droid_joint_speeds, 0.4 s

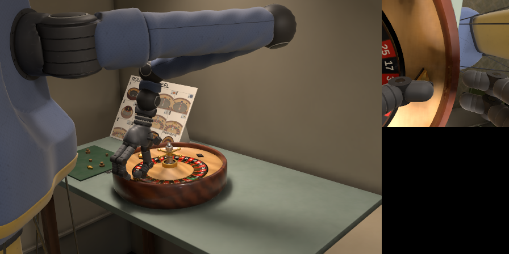R joints 93 51 -116 130 -65 8 12, 439 -212 80, -35 17 -92, -82 41 39, 31, tips 0 -25 153, 15 29 160, -15 29 160. Torso joints 768. Base. Camera -903 -731 716, 93 22 -31, 22 -98 -3

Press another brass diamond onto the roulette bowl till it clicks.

[-0.04, -0.01, -0.01, -0.03, 0.02, -0.03, -0.02, 0.72, 0.000, -0.017, 0.013, 0.000, 0.000, 0.000, 0.000, 0.000, 0.000, -0.001, 0.000, 0.000, 0.000]
